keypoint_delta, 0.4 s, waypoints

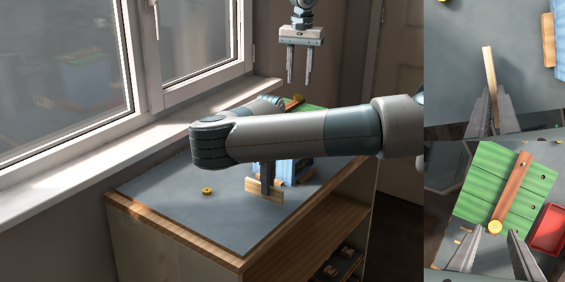R 256 501 1384, -1 100 -1, -91 0 42, 46. L 132 745 1132, 0 100 0, 66 0 76, 11. Base. Camera 816, -2 45 89, 100 4 0

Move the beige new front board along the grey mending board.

R499512498501499498505500507 L500500500493500491507500507
